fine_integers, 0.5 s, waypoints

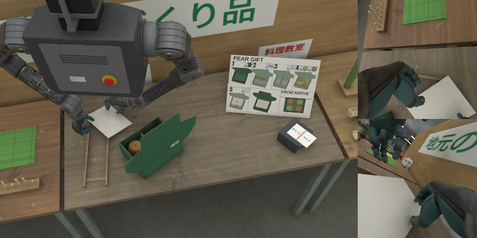R 246 104 831, 11 39 -91, 23 88 41, 37, tips 14 22 124, 24 74 126, 6 75 126, -10 40 66. L 107 182 896, 50 -42 -76, 59 -48 65, 32, tips 15 -23 124, 24 -70 125, 6 -71 125, -10 -40 66. Base. Camera -849 -386 2349, 57 8 -82, 9 -100 -4
24622,10372,83050,3770,29934,6390,3744,1438,2208,12382,2359,7420,12585,625,7484,12553,-1024,4011,6572,10671,18163,89626,22339,10565,3822,3196,1534,-2339,12445,2386,-7017,12534,620,-7053,12512,-1018,-4013,6554,0,0,0

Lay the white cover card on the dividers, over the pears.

24460,10352,82786,3773,29928,6410,4593,1640,1396,12486,2420,7428,12596,623,7487,12550,-1026,4005,6488,11356,17695,86132,22342,10565,3826,3085,1526,-2370,12440,2383,-7013,12536,619,-6975,12561,-1015,-3985,6560,-5,-6,4
